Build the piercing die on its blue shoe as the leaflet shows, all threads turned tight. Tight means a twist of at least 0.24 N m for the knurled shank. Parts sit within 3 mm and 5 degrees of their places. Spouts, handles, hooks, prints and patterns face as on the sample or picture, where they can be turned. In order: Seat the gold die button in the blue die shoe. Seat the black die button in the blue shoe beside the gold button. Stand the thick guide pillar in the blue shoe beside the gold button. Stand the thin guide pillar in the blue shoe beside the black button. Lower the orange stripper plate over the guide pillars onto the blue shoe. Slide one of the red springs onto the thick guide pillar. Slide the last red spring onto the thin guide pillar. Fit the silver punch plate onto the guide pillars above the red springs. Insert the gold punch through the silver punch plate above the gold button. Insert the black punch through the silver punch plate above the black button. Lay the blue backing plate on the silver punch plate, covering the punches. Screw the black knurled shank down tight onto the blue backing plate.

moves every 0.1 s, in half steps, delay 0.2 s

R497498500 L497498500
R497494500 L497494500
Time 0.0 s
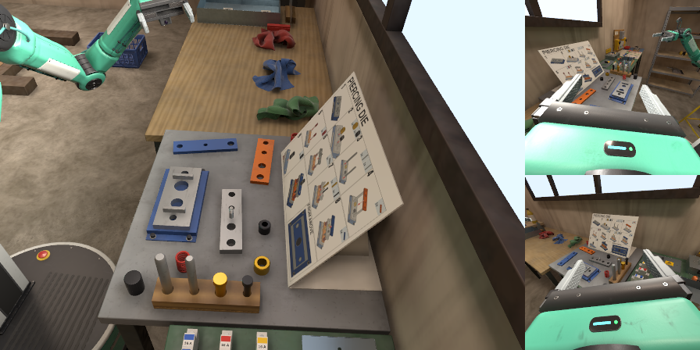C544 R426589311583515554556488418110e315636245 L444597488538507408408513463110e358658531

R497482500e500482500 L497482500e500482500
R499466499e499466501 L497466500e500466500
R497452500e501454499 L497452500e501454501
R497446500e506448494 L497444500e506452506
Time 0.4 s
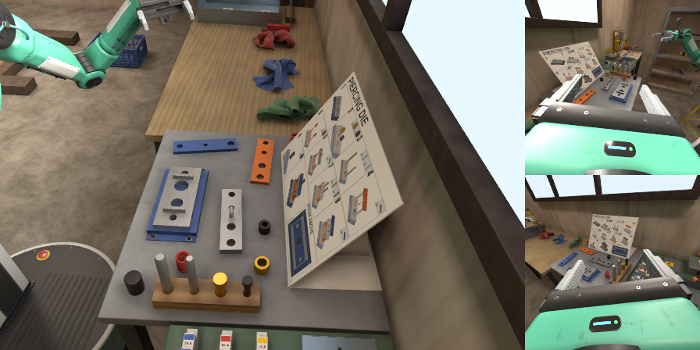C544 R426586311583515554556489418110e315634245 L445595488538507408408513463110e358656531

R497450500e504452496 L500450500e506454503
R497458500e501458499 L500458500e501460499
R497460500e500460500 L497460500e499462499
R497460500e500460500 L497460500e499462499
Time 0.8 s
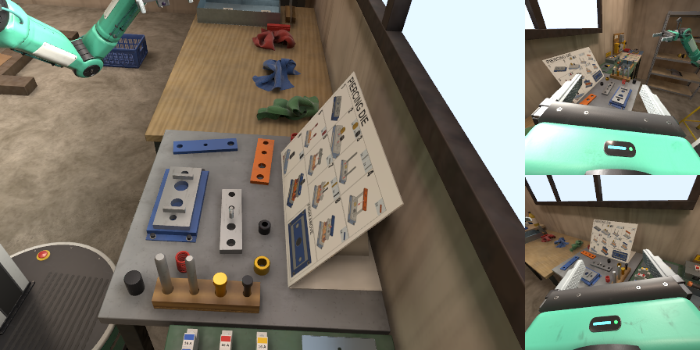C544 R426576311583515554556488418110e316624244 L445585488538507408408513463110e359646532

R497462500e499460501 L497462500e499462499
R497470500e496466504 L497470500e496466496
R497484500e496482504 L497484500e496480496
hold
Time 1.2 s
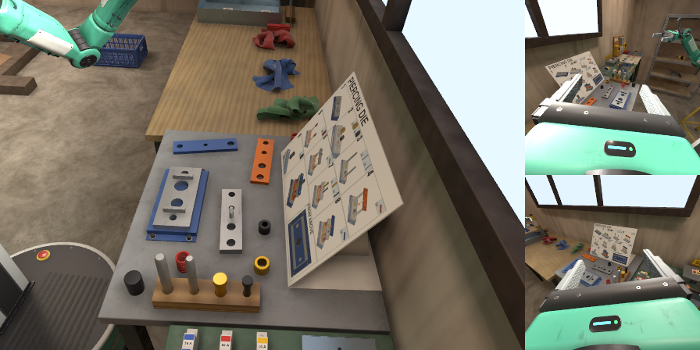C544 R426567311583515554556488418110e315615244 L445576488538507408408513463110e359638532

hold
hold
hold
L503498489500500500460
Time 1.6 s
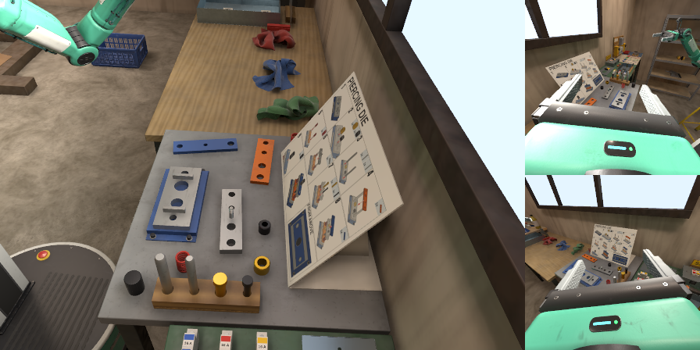C544 R426566311583515554556489418110e315613245 L445575488538507408408513463110e358635531

L509498475500500500460
R499498499 L520502452504498501460
L532506430510496504467
L539512417513496507500
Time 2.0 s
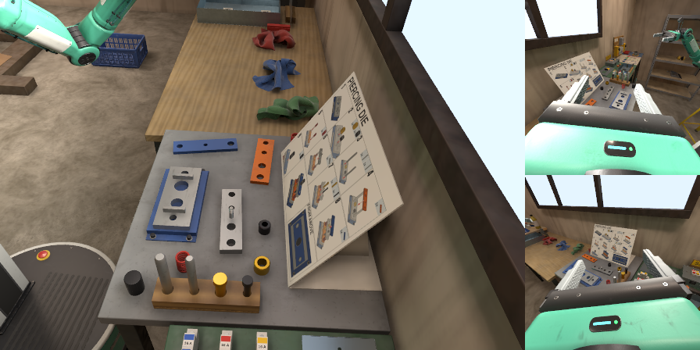C544 R426566311583515554556488418110e315613245 L446575484539508408408513463076e359635531

R497498500 L544518410513496507500
L544522407514494509500
L544524407517494509500e556466506
L544528410517494509500e564472497
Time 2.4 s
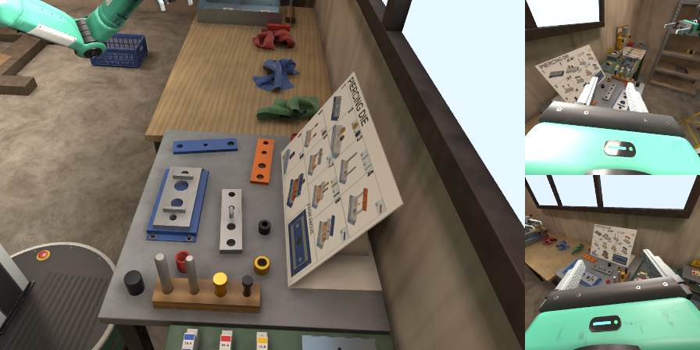C544 R426566311583515554556489418110e315613245 L456578465540518410409512461054e365630534

L544532410515492510500e568476487
L544536413515492510500e571484475
L542540414517494512500e577490464
L542544414518494510500e580496453
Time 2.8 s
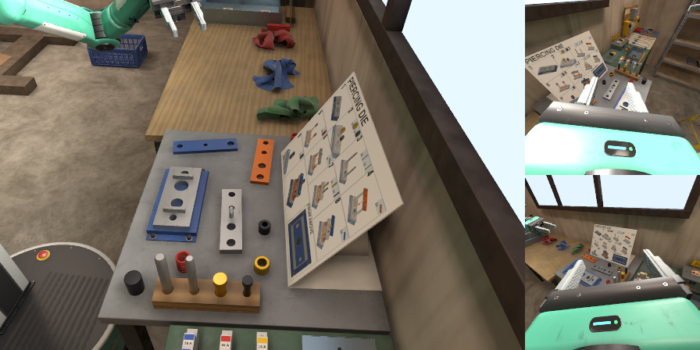C544 R426566311583515554556489418110e315613245 L465584448542530414409510459054e379623534

L542546414518492510500e577500444
L542546414517492512500e576504434
L541546416518494513500e573504429
L539550417518494513500
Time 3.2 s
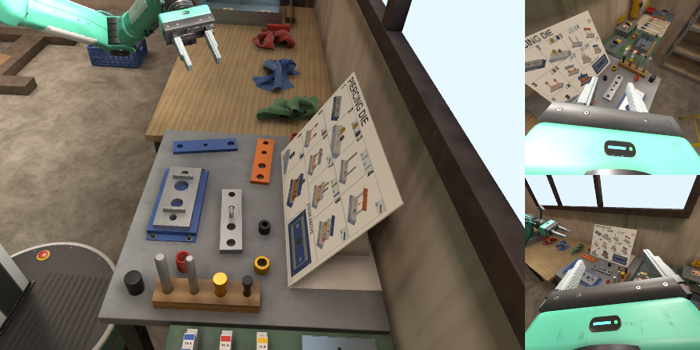C544 R426566311583515554556489418110e315613245 L475595426543546422411508456054e395622524

L538550418517492512500
L538552418517492512500
L539554420518494513500
L538554421518494513500
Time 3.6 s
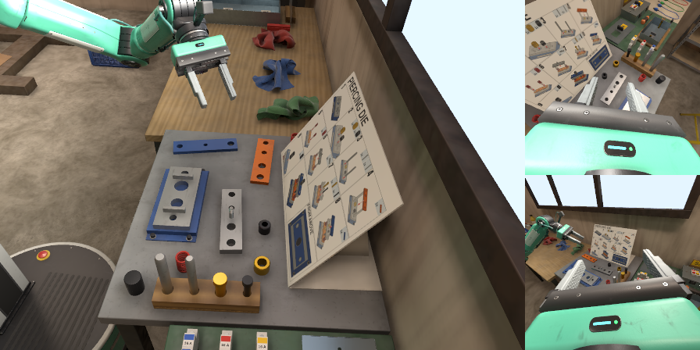C544 R426566311583515554556489418110e315613245 L484606408541559431412506452054e410623509

L538554421517492512500
L536554423514492511500
L536554423514494511500
L536554425515494513500
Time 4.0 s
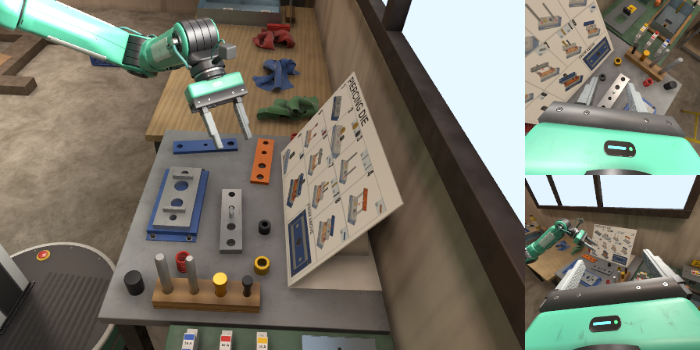C544 R426566311583515554556489418110e315613245 L493619390538572441414504449054e421621491

L536558425515494513500
L533560425514494511500e521488401
L533562428513494510500
L532568433513494510500
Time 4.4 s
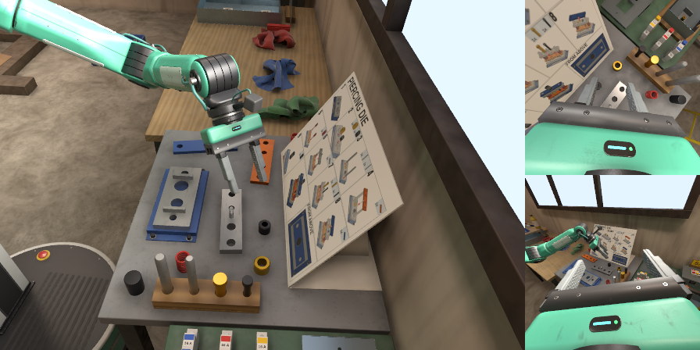C544 R426566311583515554556489418110e315613245 L501630375533580450416502446054e429618471

L529572438511494509500
L522574451507496507500
L516570465504498504500
L509556483
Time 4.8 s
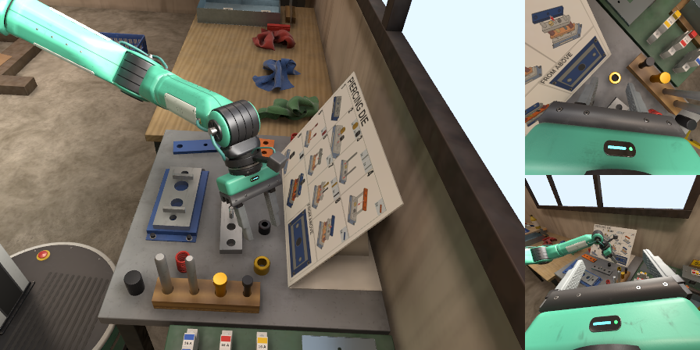C544 R426566311583515554556489418110e315613245 L509647358528588461418500443054e432614450

L503536494
L499516501500500500500
hold
hold
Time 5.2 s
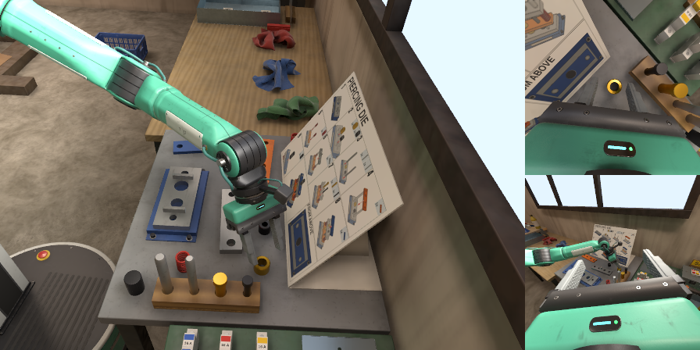C544 R426566311583515554556489418110e315613245 L511658354527589462418500442054e430614442

hold
hold
L497496503
L496496504
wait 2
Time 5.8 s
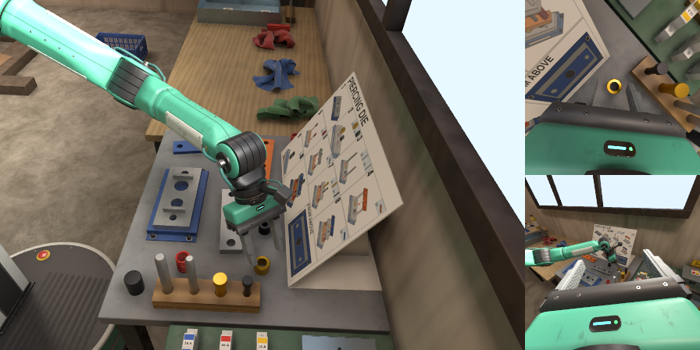C544 R426566311583515554556489418110e315613245 L510658354527589462418500442054e430614442

hold
L499496501
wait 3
L493508498
L489518497
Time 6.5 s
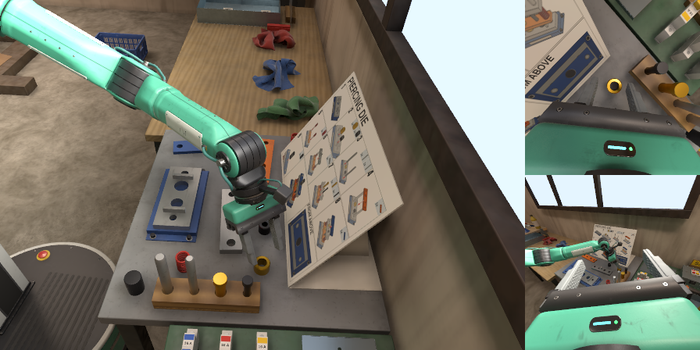C544 R426566311583515554556489418110e315613245 L510658354527589462418500442054e430614442

L490526498
L494528500
L497526500
L499518501
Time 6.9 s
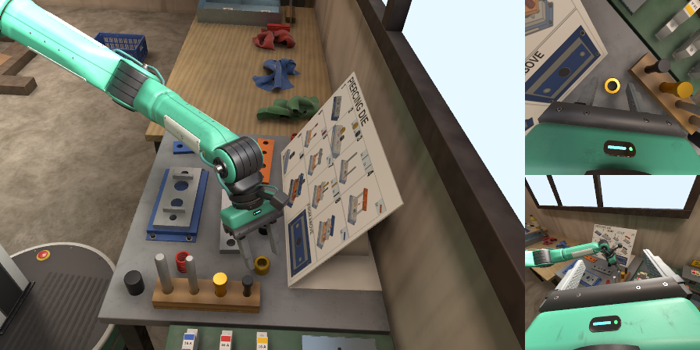C544 R426566311583515554556489418110e315613245 L509662354527589462418500442054e429616441

L499508504
L497500503499502499500
hold
L497498503500500500460
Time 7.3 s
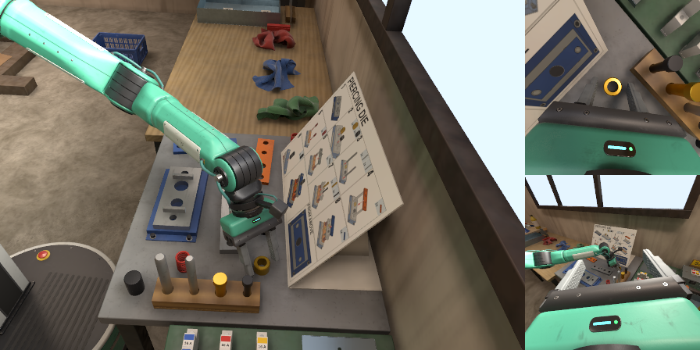C544 R426566311583515554556489418110e315613245 L509666353527589462418500442054e429617441

L499498501500500500460
L499496501500500500460
L499496501500500500490
L497494503500500500490
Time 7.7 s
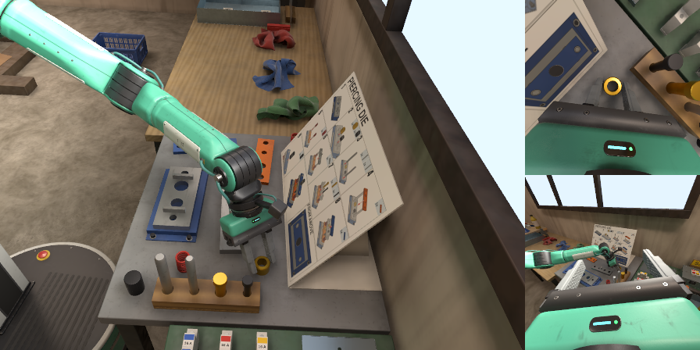C544 R426566311583515554556489418110e315613245 L509666353527589462418500443033e429617441

L497484503500500500490
L494470506
L483448517500504500500e503500523
L470430532500510500500
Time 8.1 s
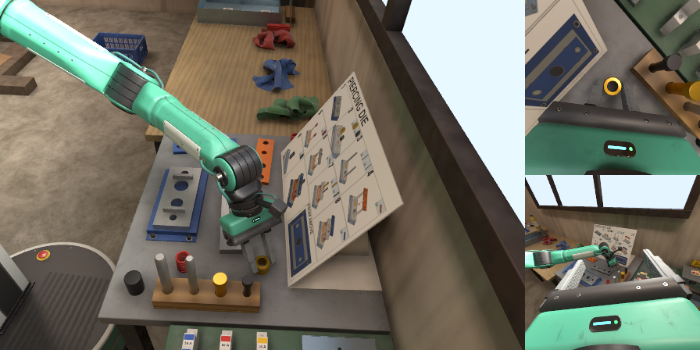C544 R426566311583515554556489418110e315613245 L509665353526589462418500443033e429617441

L453430549500514500500
L440440561499516501500
L430454571499518501500
L426462575500520500500
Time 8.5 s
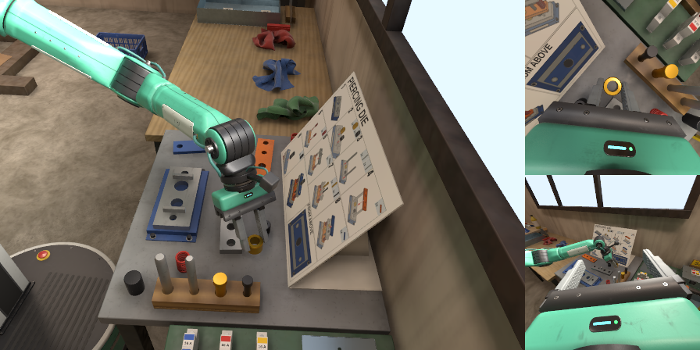C544 R426566311583515554556489418110e315613245 L503653359525589461415501448033e430618452

L424472577500520500500
L421480577500518503500e471522584
L421490580500518503500e465524582
L421498580500520500500
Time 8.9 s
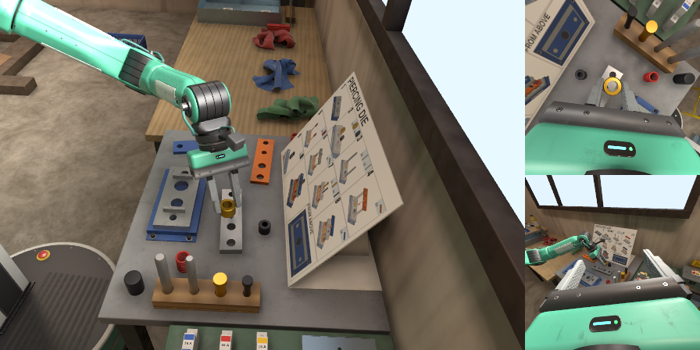C544 R426566311583515554556489418110e315613245 L490645373520588458409501458033e426622472

L421506580500518500500
L423516578500516503500
L434530570500516503500
L447542554500512500500
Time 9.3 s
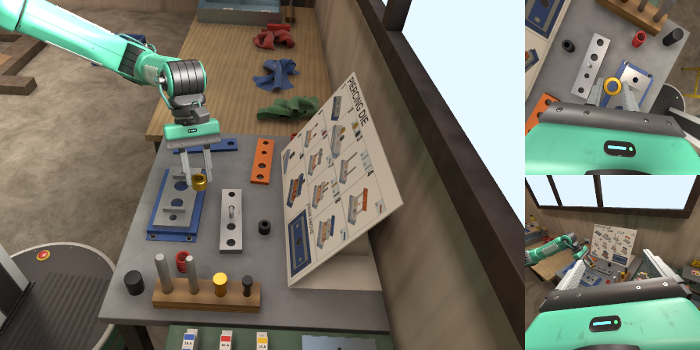C544 R426566311583515554556489418110e315613245 L471644392514588455404501472033e417626491

L467542535500506500500
L486530517
L494514506
L497504500
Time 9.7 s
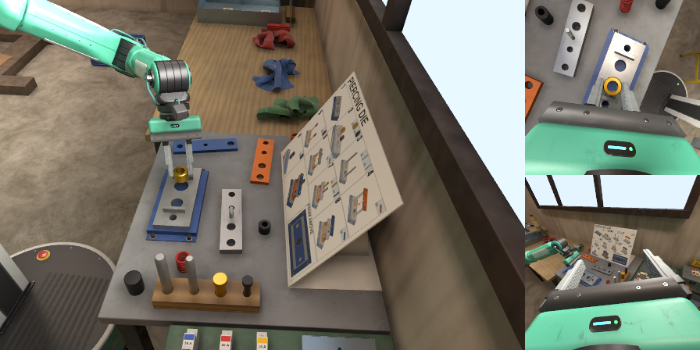C544 R426566311583515554556489418110e315613245 L460652403509588454402500481033e407629504

hold
hold
hold
hold
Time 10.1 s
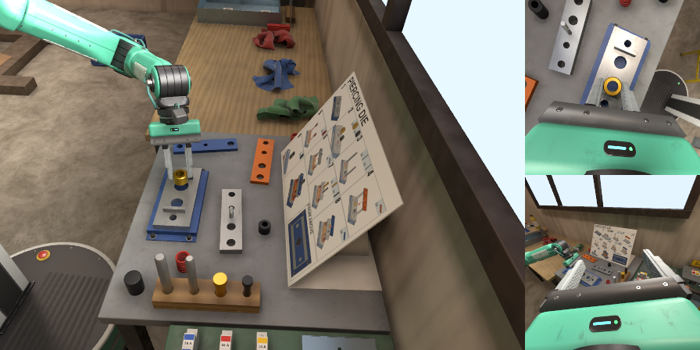C544 R426566311583515554556489418110e315613245 L459654404509589454402500481033e406630505

hold
L497506503
L499514504
L499518504
L497516503
L497516503
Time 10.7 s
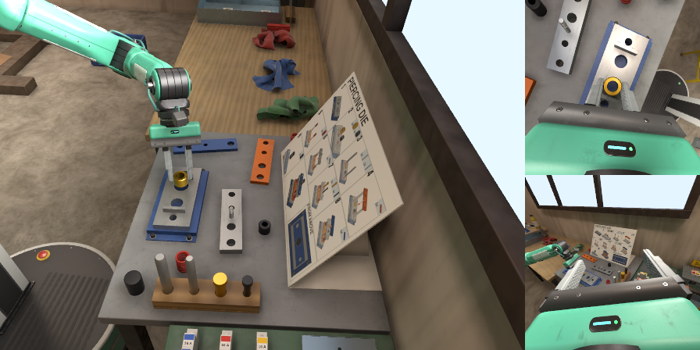C544 R426566311583515554556489418110e315613245 L459656404509588454402500481033e406630505

L499514501
L499514501
L499518501
hold
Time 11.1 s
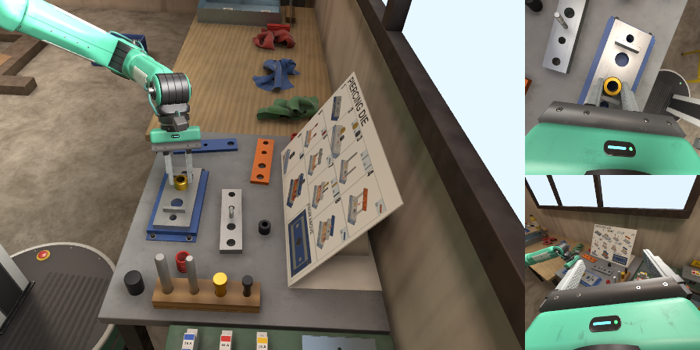C544 R426566311583515554556488418110e315613245 L459659404509588454402500481033e405631505

L499514501
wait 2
L499506501
L499500501
L499498501
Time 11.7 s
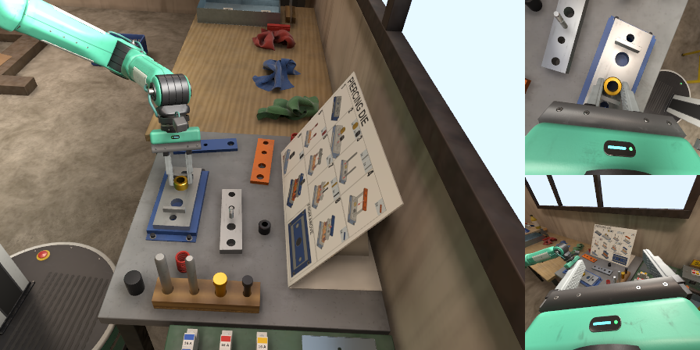C544 R426566311583515554556489418110e315613245 L459660404509588454402500481033e404631506

L499498501500500500510
hold
hold
hold
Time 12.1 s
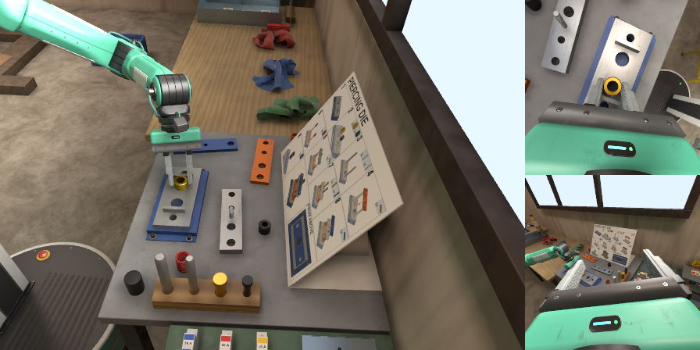C544 R426566311583515554556489418110e315613245 L459659404509588454402500481043e404631506

L499498501503502500500
L497498503506500500500
L499496504510500502500
L497492506517500503500
L497488508527500505500
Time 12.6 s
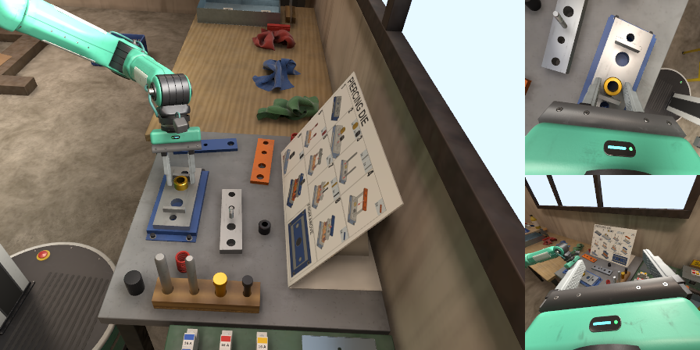C544 R426566311583515554556489418110e315613245 L459660404509589456402500481043e405631505

L497486508535500508500
L499482504541500508500
L499486501538500508500
L497490500531500506500
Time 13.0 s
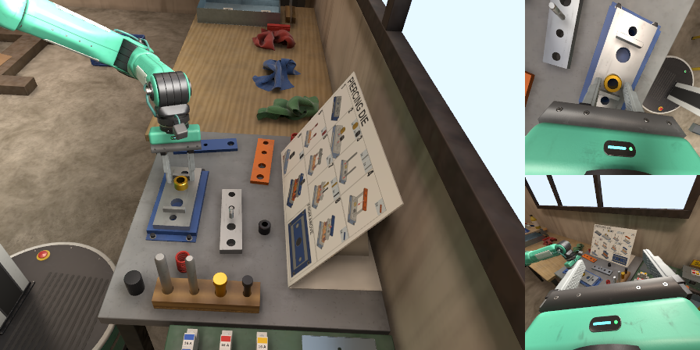C544 R426566311583515554556489418110e315613245 L459658405505596473402500481043e413627500

L497492500523500503500e533470471
L497494500514500503470e526470483
L499496501507500502500
hold
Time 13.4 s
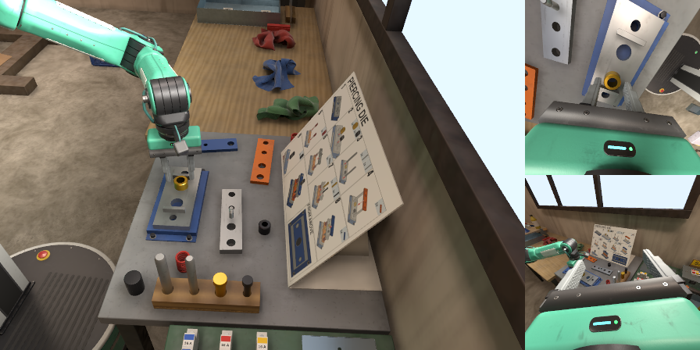C544 R426566311583515554556489418110e315613245 L459656405501600497402500481043e422620490

hold
L497500503
L497506503e503494503
L499512501e506488506
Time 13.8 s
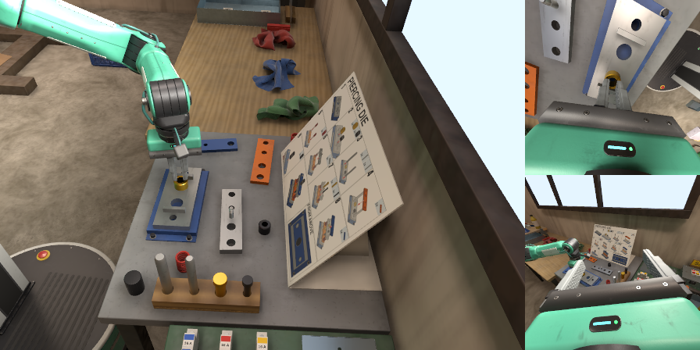C544 R426566311583515554556489418110e315613245 L459655405500600500402500481013e423618489

L500514503e506488506
L500516503e503492506
L500520503e500498503
L500526503
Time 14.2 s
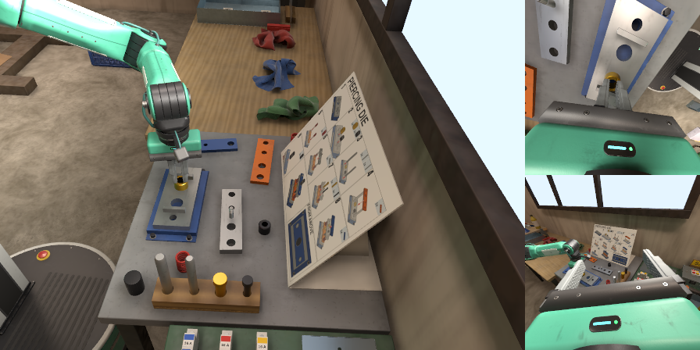C544 R426566311583515554556489418110e315613245 L459657405500600500402500481013e424616491

L500532503
L500536503
L500540503
L500546503
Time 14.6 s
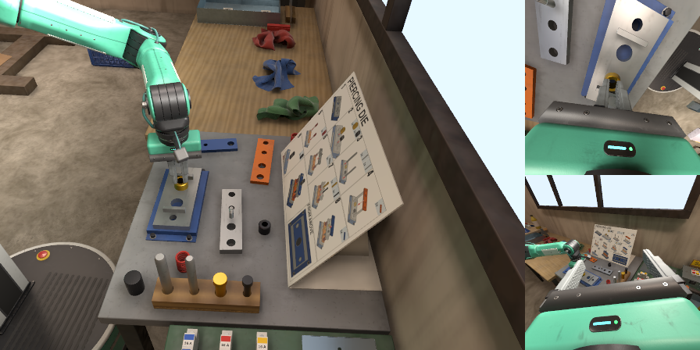C544 R426566311583515554556489418110e315613245 L459658405501600500402501481013e425615491

L500548503
L500544503
L500544503
hold
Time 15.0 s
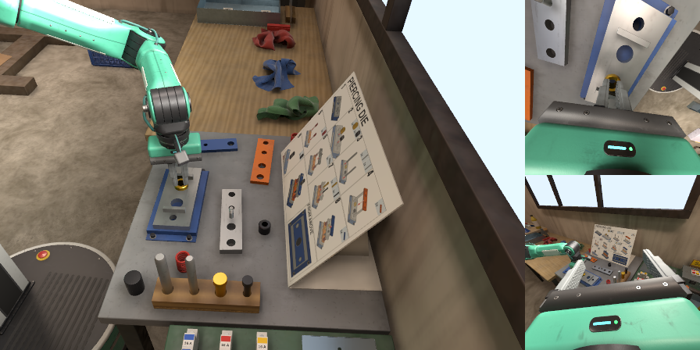C544 R425566311583515554556488418110e315613245 L459660405501600500402501482013e424616491

hold
L500532503
L500518503
L501492501499498501500
L507464499497498500535
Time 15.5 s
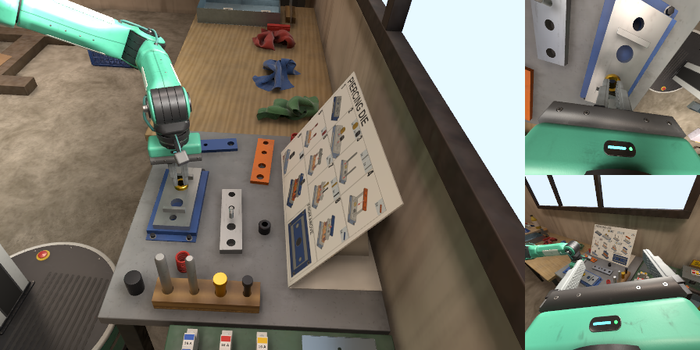C544 R425566311583515554556488418110e315613245 L459660405501600500402501482013e424616491

L524442488492496497500
L543438475484494496500
L566448464480492494500
L583460456479492495500
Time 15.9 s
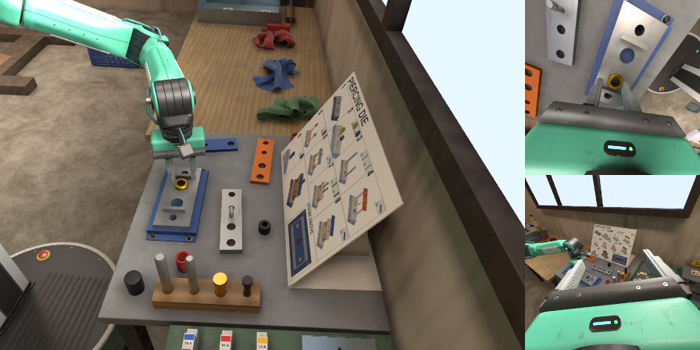C544 R427566311583515554556489418110e315613245 L462653403501600497402500480047e426613490

L591470453477492494500
L593476454476490493500
L593488454476488493500e512500449
L591500453477490491500
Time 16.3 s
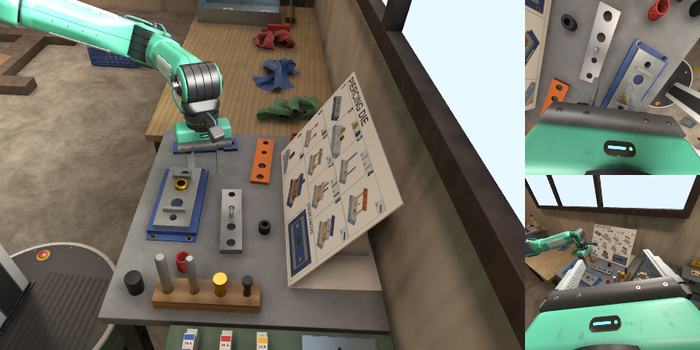C544 R426566311583515554556489418110e315613245 L479644394504598482404500474048e430609483

L590520454479490490500
L583538459479490490500
L563556470480492491500
L543562481485494493500
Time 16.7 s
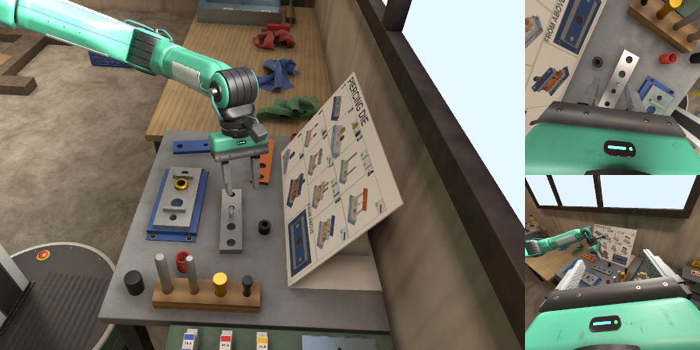C544 R426566311583515554556489418110e315613245 L499645384511594467406500466048e433609472

L521552490492496494500
L507534499
L499518501
hold
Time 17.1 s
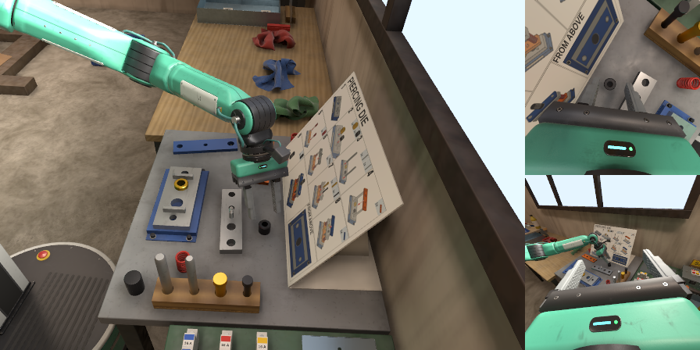C544 R426566311583515554556489418110e315613245 L509655379516589458407499462048e432613465

L499498501
hold
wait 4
L497508503
L497518503500498500500
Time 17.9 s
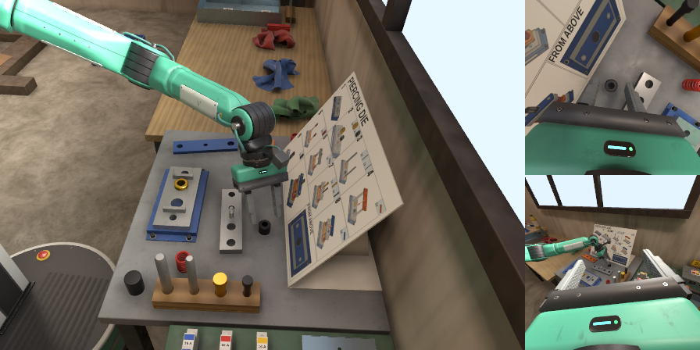C544 R426566311583515554556489418110e315613245 L510659378518589458408500462048e431614465

L499524501
L500524503
L500522503
L497516503
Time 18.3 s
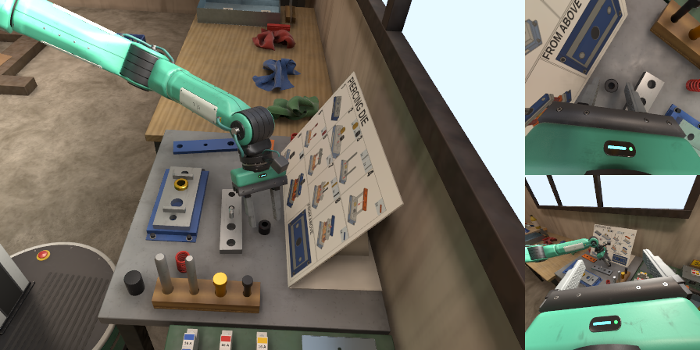C544 R426566311583515554556489418110e315613245 L510662378518589458408500461048e431615464

hold
hold
L499498501499500499460
L499498501499500499460
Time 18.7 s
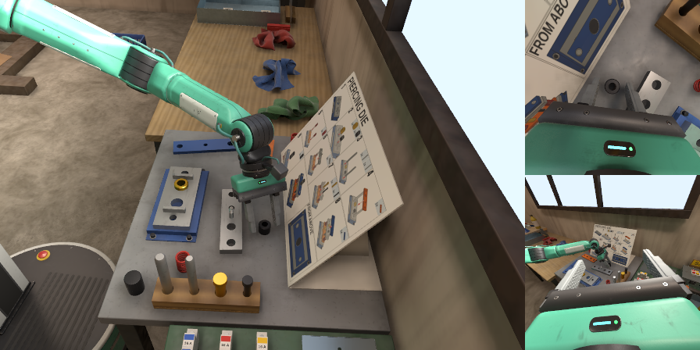C544 R426566311583515554556489418110e315613245 L510666378518589458408500461048e430617464

L499498501500500500461
hold
L497496503
L497486503
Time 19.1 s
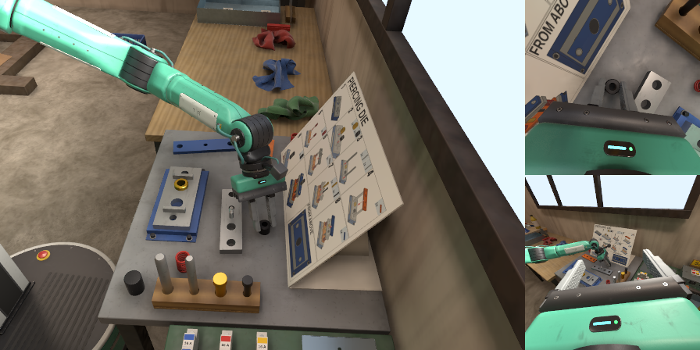C544 R426566311583515554556489418110e315613245 L510666378518589458408500461027e430617464

L496472504
L484448504499506501500
L469432508499512501500
L447428515500516500500e497496540
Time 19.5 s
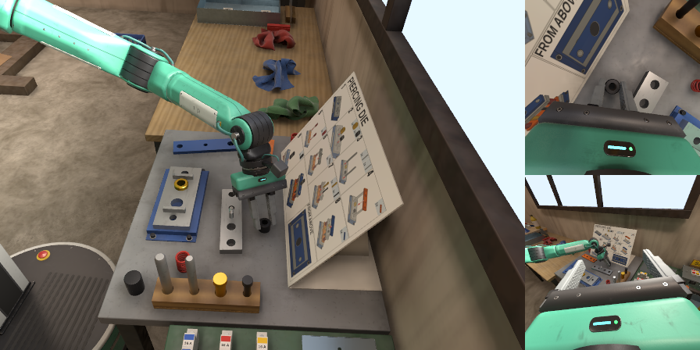C544 R426566311583515554556489418110e315613245 L510664378518589458408500461027e431616464

L426434519500520500500
L412448522500522500500
L404460524500522500500
L398476524499522501500
